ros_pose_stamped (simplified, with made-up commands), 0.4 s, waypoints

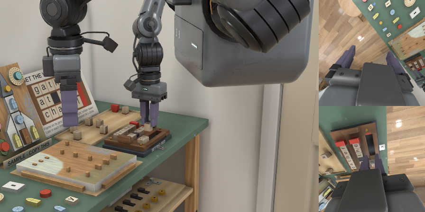R 81 -480 81, 0 0 -100, -78 62 0, 19. L 317 -46 268, 0 0 -100, 0 -100 0, 94. Base. Camera 319 927 587, -18 -94 -31, -98 19 0
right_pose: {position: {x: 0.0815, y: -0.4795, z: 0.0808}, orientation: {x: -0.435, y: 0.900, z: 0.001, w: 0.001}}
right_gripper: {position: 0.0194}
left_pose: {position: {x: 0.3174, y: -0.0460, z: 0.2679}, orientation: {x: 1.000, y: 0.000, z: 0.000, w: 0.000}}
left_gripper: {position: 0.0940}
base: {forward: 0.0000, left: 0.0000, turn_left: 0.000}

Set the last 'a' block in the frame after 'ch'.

right_pose: {position: {x: 0.0812, y: -0.4797, z: 0.0663}, orientation: {x: -0.436, y: 0.900, z: 0.001, w: 0.000}}
right_gripper: {position: 0.0004}
left_pose: {position: {x: 0.3175, y: -0.0461, z: 0.2678}, orientation: {x: 1.000, y: 0.000, z: 0.000, w: 0.000}}
base: {forward: -0.0001, left: 0.0001, turn_left: 0.000}
